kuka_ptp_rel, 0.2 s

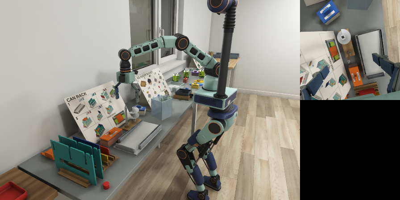R joints -66 51 -12 55 10 75 135, 351 564 195, 0 0 -100, -98 -19 0, 138. Torso joints 361. Base. Camera -467 1341 620, 59 -72 -35, -78 -63 -2

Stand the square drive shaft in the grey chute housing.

SET_base({forward 6.0, left 13.0, turn_left 0.00})
